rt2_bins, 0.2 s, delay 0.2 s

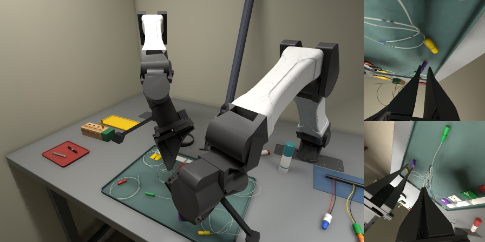R 419 -12 93, 20 58 -79, -66 -52 -55, 1. L 477 69 27, -10 -66 -75, 99 -14 -1, 13. Camera 751 217 422, -77 -44 -46, -49 87 -1

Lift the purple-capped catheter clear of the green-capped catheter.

0 128 128 128 128 128 128 254 111 129 139 138 128 164 212
